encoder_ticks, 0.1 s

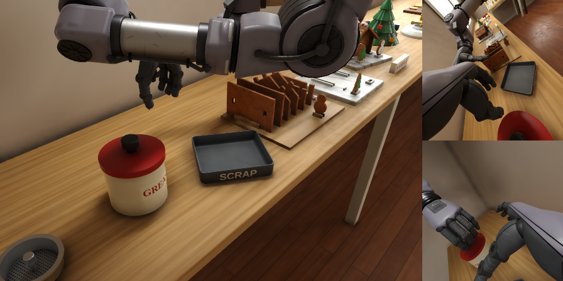R joints -28 -9 114 57 -46 -1, 345 -47 1036, 16 89 -43, 98 -17 0, 96, tips 15 -33 110, 28 126 110, 5 127 112, -18 126 108, -44 120 89. L joints 9 -4 86 -150 112 67, 361 61 1029, 0 0 -100, 52 86 0, 49, tips 15 -15 124, 23 -78 126, 5 -79 125, -14 -79 122, -35 -79 109. Torso joints 786. Base. Camera 223 643 1321, 6 -83 -56, -100 -7 -1
1734,1941,3345,2700,1528,2034,96,15,-33,110,28,126,110,5,127,112,-18,126,108,-44,120,89,2145,2002,3028,343,3321,2813,49,15,-15,124,23,-78,126,5,-79,125,-14,-79,122,-35,-79,109,786,0,0,2048

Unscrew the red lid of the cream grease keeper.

1734,1941,3346,2700,1528,2034,96,15,-33,110,28,125,110,5,127,111,-18,126,108,-43,120,89,2145,2002,3028,340,3322,2813,49,15,-15,124,23,-78,126,5,-79,125,-14,-79,122,-35,-79,109,786,28,-9,2114
